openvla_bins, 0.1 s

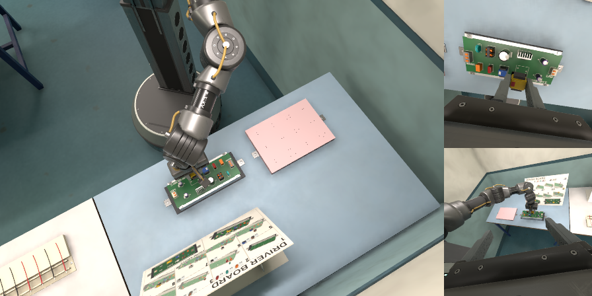R -412 -386 634, 72 62 31, -60 78 -15, 110. L -91 79 981, 7 35 93, -90 43 -9, 31. Camera 1037, -7 -36 -93

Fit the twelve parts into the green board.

128 128 128 128 128 128 255 128 131 135 128 128 128 49
